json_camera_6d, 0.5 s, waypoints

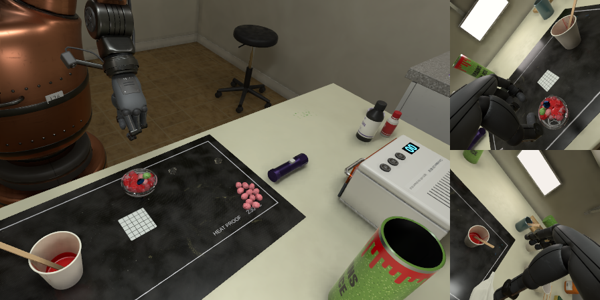R -346 -45 332, -12 75 65, 62 56 -54, 81, tips 13 -10 103, 18 89 104, 3 90 105, -11 90 102. L -197 -33 597, -16 79 59, -57 -56 59, 13, tips 14 -22 91, 15 -57 92, 5 -37 62, -9 -34 55. Camera 1270, 12 -75 -65
{"right": {"position": [-0.346, -0.045, 0.332], "rotation": [0.774, -0.338, 0.536, 0.622, 0.565, -0.542], "gripper": 0.081, "thumb": [0.013, -0.010, 0.103], "index": [0.018, 0.089, 0.104], "middle": [0.003, 0.090, 0.105], "ring": [-0.011, 0.090, 0.102]}, "left": {"position": [-0.197, -0.033, 0.597], "rotation": [-0.804, 0.243, -0.543, -0.572, -0.565, 0.595], "gripper": 0.013, "thumb": [0.014, -0.022, 0.091], "index": [0.015, -0.057, 0.092], "middle": [0.005, -0.037, 0.062], "ring": [-0.009, -0.034, 0.055]}}

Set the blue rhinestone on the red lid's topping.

{"done": true}
